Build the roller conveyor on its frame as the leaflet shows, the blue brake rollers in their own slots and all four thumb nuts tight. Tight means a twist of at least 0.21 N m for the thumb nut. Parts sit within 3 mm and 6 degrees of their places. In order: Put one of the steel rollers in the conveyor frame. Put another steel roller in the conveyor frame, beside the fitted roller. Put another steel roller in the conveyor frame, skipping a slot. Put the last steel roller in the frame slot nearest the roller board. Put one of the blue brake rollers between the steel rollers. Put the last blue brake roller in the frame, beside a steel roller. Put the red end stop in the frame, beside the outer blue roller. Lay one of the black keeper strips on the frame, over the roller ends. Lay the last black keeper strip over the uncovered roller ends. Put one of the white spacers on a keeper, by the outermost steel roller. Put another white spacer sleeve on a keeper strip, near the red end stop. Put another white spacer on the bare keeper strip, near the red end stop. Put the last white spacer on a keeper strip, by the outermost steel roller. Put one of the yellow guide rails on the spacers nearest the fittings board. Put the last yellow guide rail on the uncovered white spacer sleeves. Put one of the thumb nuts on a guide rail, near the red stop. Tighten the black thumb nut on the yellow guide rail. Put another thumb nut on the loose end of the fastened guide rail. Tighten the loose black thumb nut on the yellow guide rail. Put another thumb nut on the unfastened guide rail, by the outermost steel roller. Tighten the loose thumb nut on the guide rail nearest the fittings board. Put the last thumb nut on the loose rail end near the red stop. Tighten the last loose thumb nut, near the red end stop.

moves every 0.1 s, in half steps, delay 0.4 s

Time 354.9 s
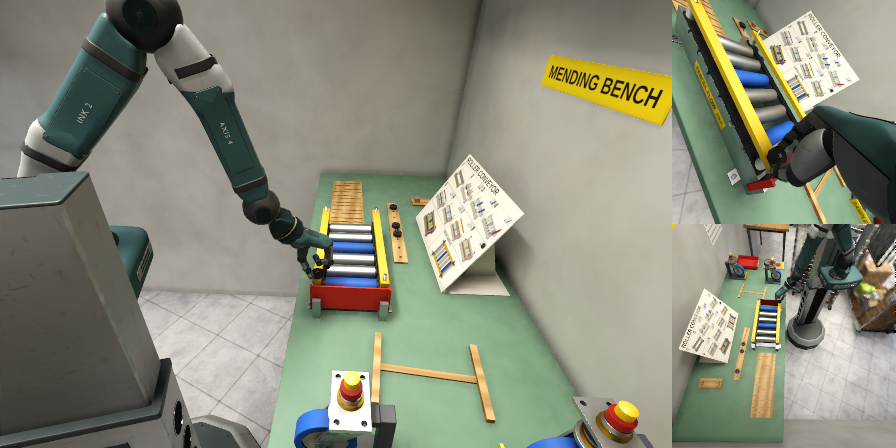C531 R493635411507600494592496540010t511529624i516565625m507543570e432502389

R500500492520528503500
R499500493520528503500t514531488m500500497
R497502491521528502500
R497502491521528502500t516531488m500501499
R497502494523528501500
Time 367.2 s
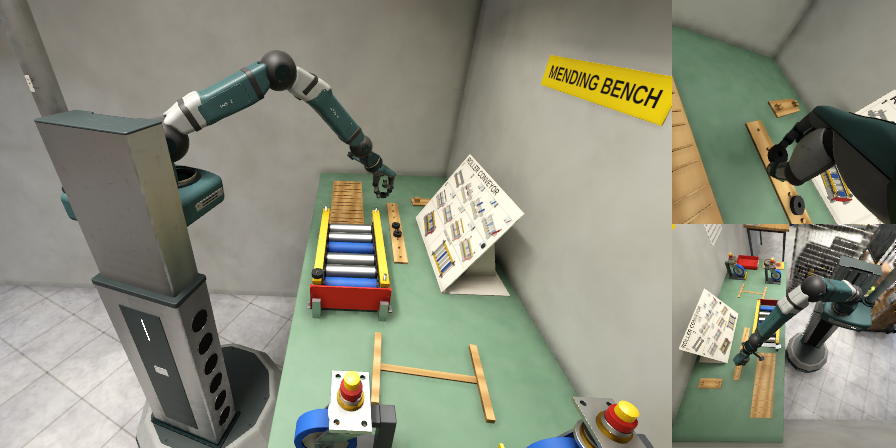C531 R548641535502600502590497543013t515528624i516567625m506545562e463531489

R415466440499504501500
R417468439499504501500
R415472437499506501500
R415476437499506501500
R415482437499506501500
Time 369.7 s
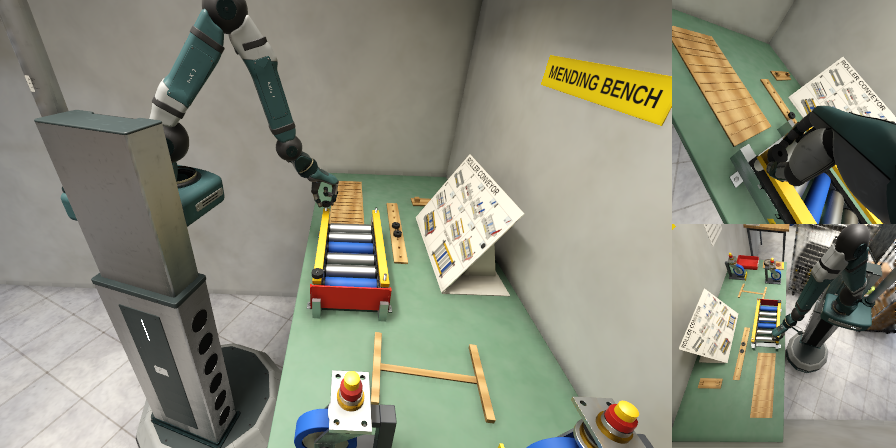C531 R495632496502600502595498533013t516528624i516567625m506545562e438498472

R500508500
R500510500
R500508500
hold
hold
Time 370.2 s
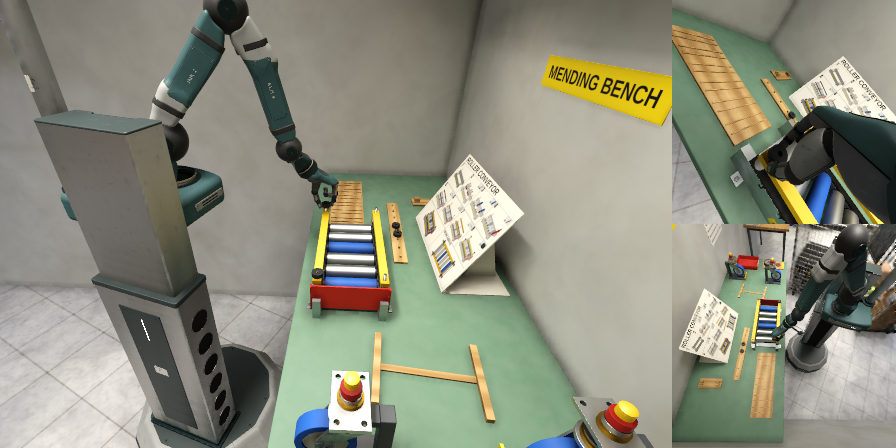C531 R495633496502600502595498533013t515528624i516567625m506545562e438498472

hold
R500502500t500503499i500496499
R503502500t500499500i500499500
R503502500499498499500t500498500i500502500
R501502501t500496500i500505500
R497502511500496500500t500493500i500507500m500499503
R492502521500494500500t500493500i500504500m500499506
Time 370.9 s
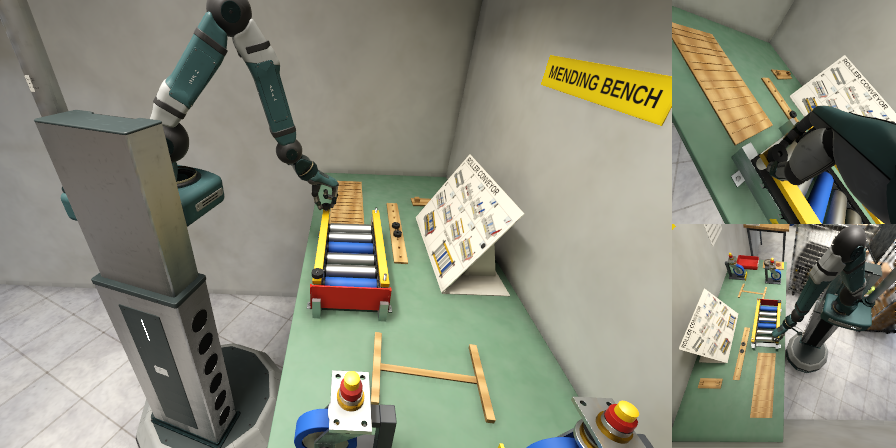C531 R495634496502600502595498533013t515528624i516567625m506545562e440499472

R490502524499492499500t500496500i500502500
R487500521499492499500m500500506
R474500508m500500506
R466500491m500499505
R485500476500506500500
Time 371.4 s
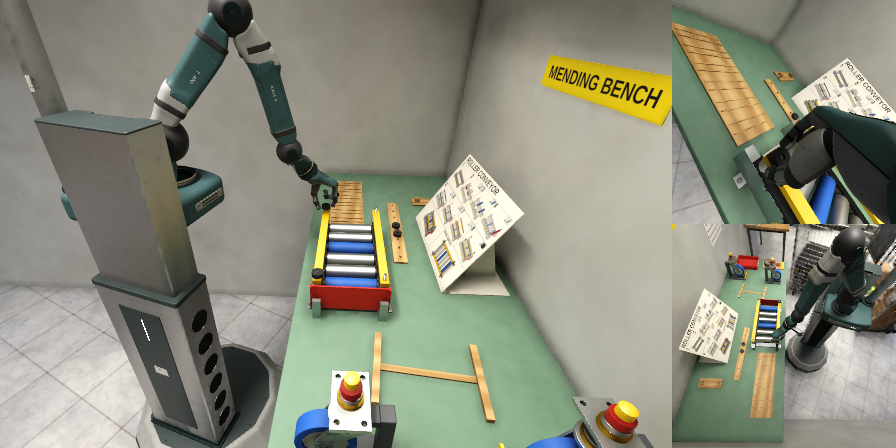C531 R495635498502600501594498535023t515521624i515573625m506544566e440500474

R512500464500510500500
R518502452500514500500i499499500
R513500447501514501500i498495500
R536500471499510501500i499493500
R565500504i500493499
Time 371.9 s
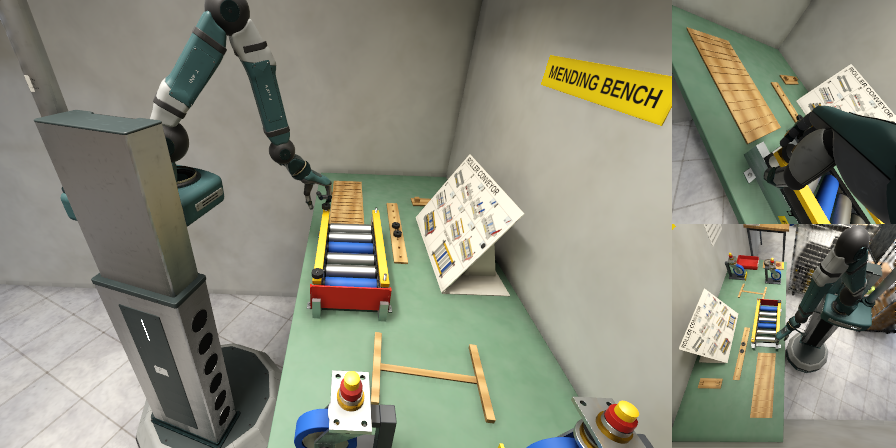C531 R489635499503600501593497538025t515519624i516575625m506543574e439499474

R547502532500496500500i500499500
R505500543500490500500
R482496550500486500500
R480498552501486499500t506503500
R460500524501492499500t507506500
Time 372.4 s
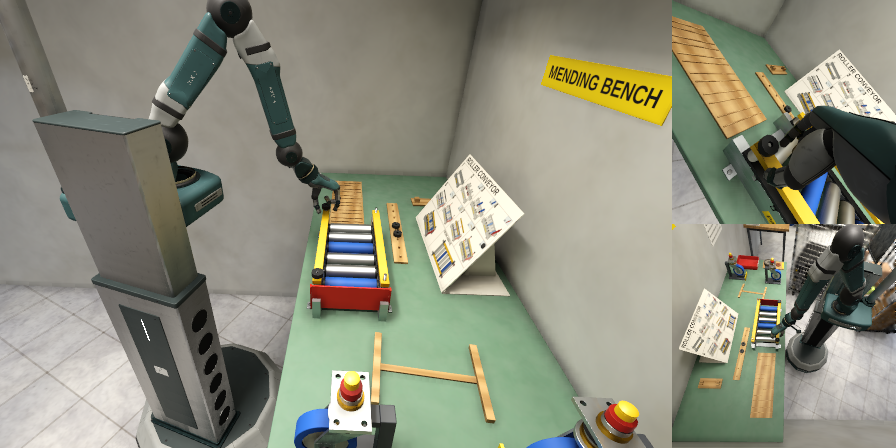C531 R498635492502600501595497530024t515519624i515573625m506543574e442500471

R438500487t505508500
R458498462500506500500t501502500
R501498458500510500500t499500500
R517502454500514500500
R514502448500514500500i499494499
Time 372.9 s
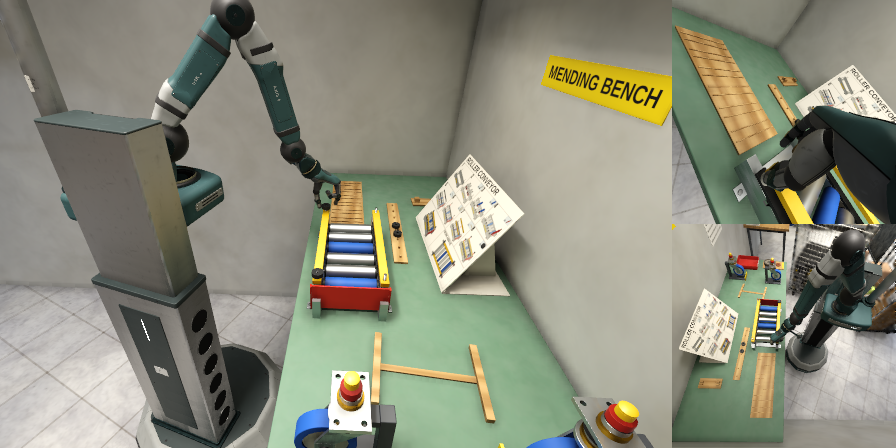C531 R495635502502600501592497539026t515518624i515574626m506543574e440500475

R536500471499510501500i499493499
R564500506499504501500i500493499
R546500531500496500500i500499500
R503500541500490500500i500501500
R483498549500486500500t501500500
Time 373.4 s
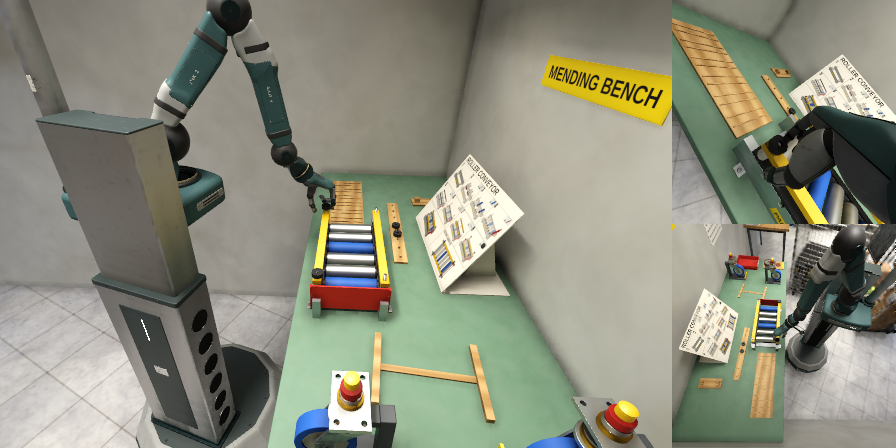C531 R493635492503600501595497531026t515520624i515578626m506543574e440499471

R480498552501486499500t506502500
R463500525t507506500
R439500489t505507499
R458498462500506500500t501502500
R498498458500510500500t499500500
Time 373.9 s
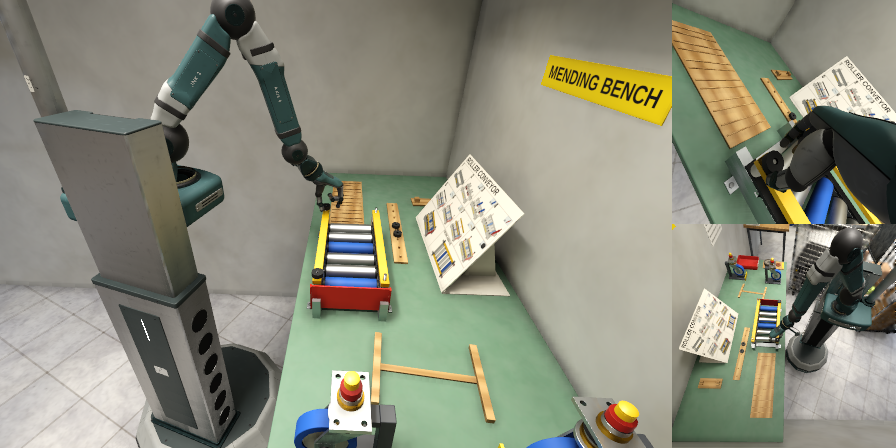C531 R498635498502600500594498535029t510515624i515573625m506543574e442501474

R515502452499514501500
R514502448500514503500
R536500471i499492499
R564500506
R547502532500496500500i500499500
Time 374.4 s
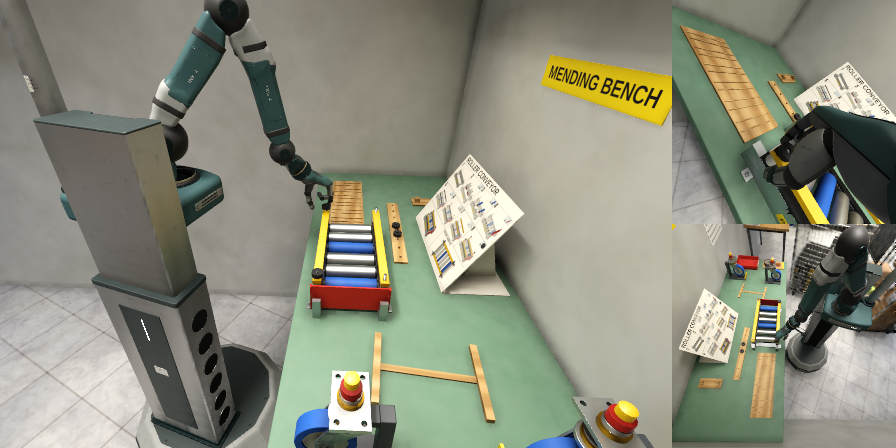C531 R491634497503600501593497536026t516520624i516579626m506543574e439499473

R505502543500490500500
R482498550500486497500t501500500i501501500
R480498552500486497500i500501500
R461498523t508506500
R438500487t506508500
